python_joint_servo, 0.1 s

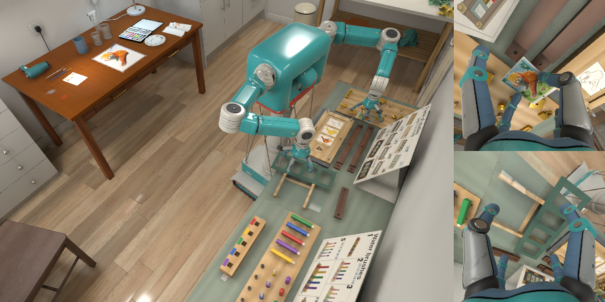R joints 66 93 -68 123 95 -79 -45, 362 -393 161, -1 -1 -100, -1 100 -1, 118, tips 0 -66 123, 67 0 123, 0 66 123, -66 0 123. L joints 77 52 -84 109 -97 76 -10, 416 185 70, 0 0 -100, 11 -99 0, 42, tips 0 27 123, 80 0 119, 0 -28 122, -81 0 120. Torso joints 464. Base. Camera 739 -1179 1246, -46 44 -77, 72 69 -4
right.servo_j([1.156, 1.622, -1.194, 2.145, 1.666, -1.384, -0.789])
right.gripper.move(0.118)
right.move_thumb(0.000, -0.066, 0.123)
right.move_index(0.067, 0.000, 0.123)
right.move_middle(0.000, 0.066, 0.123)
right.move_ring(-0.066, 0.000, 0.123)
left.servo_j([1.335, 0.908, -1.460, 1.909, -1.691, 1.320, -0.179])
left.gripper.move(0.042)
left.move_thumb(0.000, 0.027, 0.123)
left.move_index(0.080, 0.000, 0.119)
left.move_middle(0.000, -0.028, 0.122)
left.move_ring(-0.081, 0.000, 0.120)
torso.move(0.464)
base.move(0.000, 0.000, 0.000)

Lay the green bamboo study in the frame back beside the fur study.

right.move_thumb(0.000, -0.066, 0.124)
right.move_index(0.066, 0.000, 0.123)
left.servo_j([1.362, 0.770, -1.457, 1.896, -1.709, 1.351, -0.045])
left.gripper.move(0.028)
left.move_thumb(0.000, 0.024, 0.121)
left.move_index(0.079, 0.000, 0.120)
left.move_middle(0.000, -0.023, 0.121)
left.move_ring(-0.080, 0.000, 0.120)
